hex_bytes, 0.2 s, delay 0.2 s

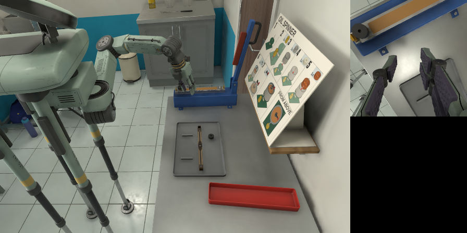R 15 628 973, 25 96 14, 85 -15 -50, 39. Base. Camera 778, -5 63 77, 100 8 0

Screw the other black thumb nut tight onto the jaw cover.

6DE9038587DE7BC64EAC8800800800
